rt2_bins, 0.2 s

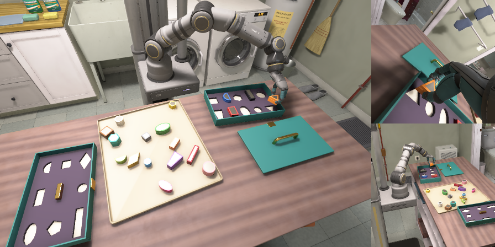R 451 434 938, 10 -1 -99, 99 -11 11, 25, tips 12 18 104, 21 52 106, 5 59 105. Base. Camera 905 -142 1478, -61 21 -76, 31 95 2

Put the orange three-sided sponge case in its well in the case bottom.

0 128 128 126 128 134 124 224 128 128 128 128 128 128 128 128 128 128 128 128
